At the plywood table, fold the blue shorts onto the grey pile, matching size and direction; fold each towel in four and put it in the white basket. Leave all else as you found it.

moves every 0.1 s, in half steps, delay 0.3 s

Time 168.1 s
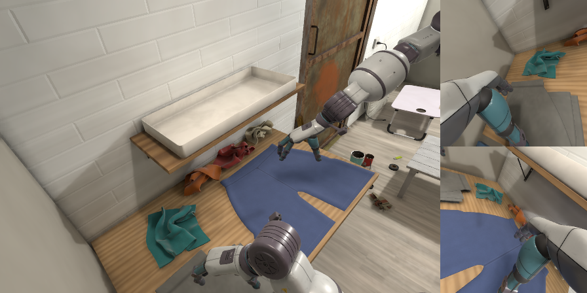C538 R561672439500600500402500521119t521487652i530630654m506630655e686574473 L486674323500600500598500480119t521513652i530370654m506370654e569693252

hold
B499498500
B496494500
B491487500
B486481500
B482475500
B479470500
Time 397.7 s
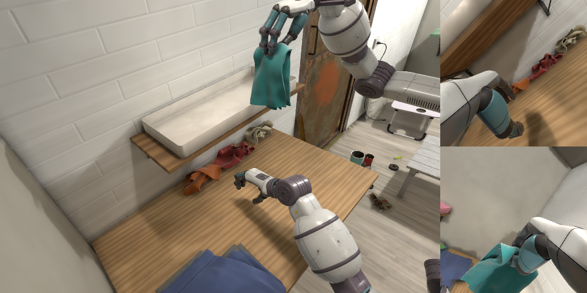C538 R531560428456585471429447454005t521550651i529575655m506575655e639616480 L507689410466592520557537427060t521482653i530402655m506401655e587694285

hold
hold
hold
hold
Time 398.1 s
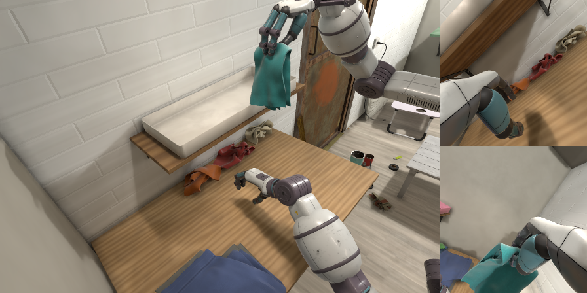C538 R531560428456585471429447454005t521550651i529575655m506575655e639616480 L507689410466592520557537427060t521482653i530402655m506401655e587694285

hold
hold
hold
hold
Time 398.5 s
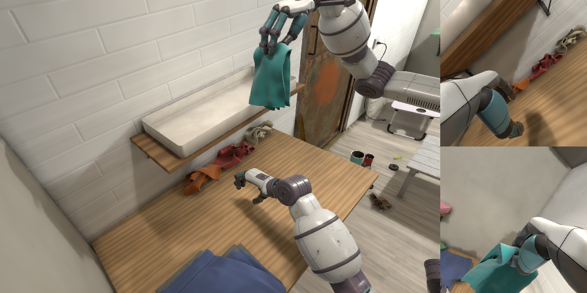C538 R531560428456585471429447454005t521550651i529575655m506575655e639616480 L507689410466592520557537427060t521482653i530402655m506401655e587694285

hold
Re506496505
Re522478518
Re537460530
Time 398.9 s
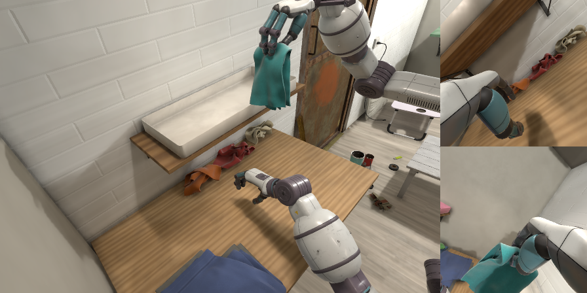C538 R531560428456585471429447454005t521550651i529575655m506575655e639616480 L507689410466592520557537427060t521482653i530402655m506401655e587694285

R502498498e545452533
Re543452529
Re545450527
R500502500e544448525
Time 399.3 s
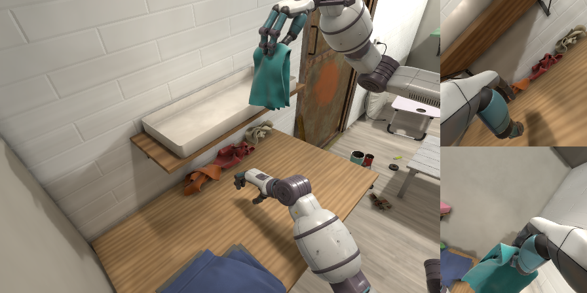C538 R531560428456585471429447454005t521550651i529575655m506575655e645610485 L507689410466592520557537427060t521482653i530402655m506401655e587695286

Re542446518
Re541444514
Re547434515
Re553422516
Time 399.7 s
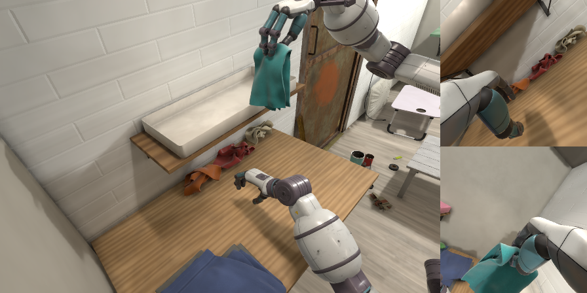C538 R531560428456585471429447454005t521550651i529575655m506575655e653600489 L507689410466592520557537427060t521482653i530402655m506401655e587694285

R500500500e568404519 Le498500500
Re592366522
Re583378513
Re552422501
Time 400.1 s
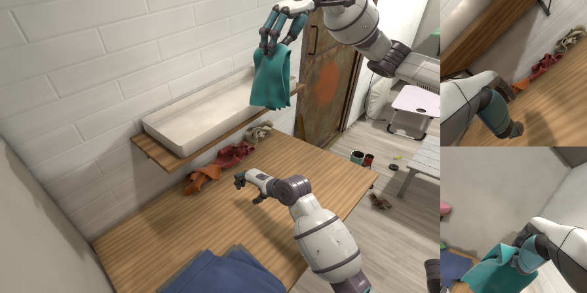C538 R531561428456585471429447453005t521550651i529575655m506575655e653601489 L507689410466592520558537427060t521482653i530402655m506401655e587694285

R500504504e531444495
Re527446493
R498502502500500500500e523454492
Re515474495
